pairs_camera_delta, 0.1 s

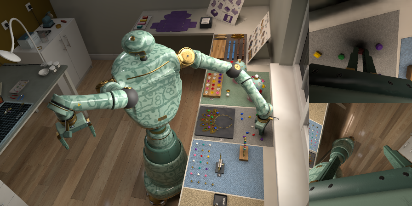R -313 156 1106, 16 71 68, -89 41 -21, 110. L 681 188 1668, 19 73 66, -65 60 -47, 13. Base. Camera 1397, -16 -71 -68

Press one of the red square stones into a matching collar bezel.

R: position x=+0 y=+0 z=+0 | L: position x=+0 y=+0 z=+0 rotation rx=+0.0 ry=+0.0 rz=-0.1 grip=-13 | base forward=+0 left=+0 turn_left=+0.0
